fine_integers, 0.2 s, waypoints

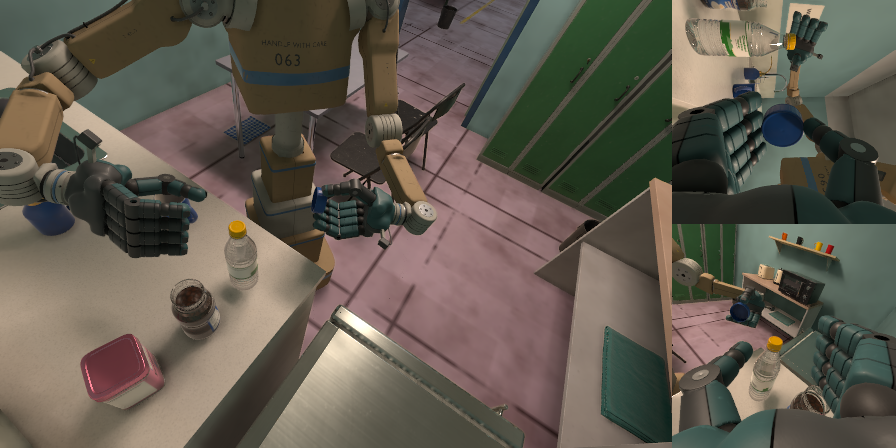R 501 -386 1209, 40 90 -17, 90 -34 28, 93, tips 0 -61 180, 43 58 183, 14 58 183, -14 58 183, -43 58 183. L 481 -66 1112, -37 -92 13, 7 11 99, 57, tips 0 42 179, 43 -41 183, 14 -41 183, -14 -41 184, -43 -41 183. Camera 933 -344 1690, -51 37 -78, 40 90 16
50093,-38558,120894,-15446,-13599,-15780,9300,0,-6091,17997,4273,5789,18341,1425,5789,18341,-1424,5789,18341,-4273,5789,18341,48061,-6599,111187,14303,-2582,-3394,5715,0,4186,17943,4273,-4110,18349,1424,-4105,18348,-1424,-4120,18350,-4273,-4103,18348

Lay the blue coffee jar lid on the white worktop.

49559,-32465,122812,-14128,-14317,-16333,9421,0,-6142,17997,4273,5773,18335,1424,5831,18341,-1424,5772,18335,-4273,5772,18335,48059,-6615,111206,14310,-2579,-3388,4218,0,1449,17186,4273,-2758,18135,1424,-2659,18035,-1424,-2672,18037,-4273,-2752,18134
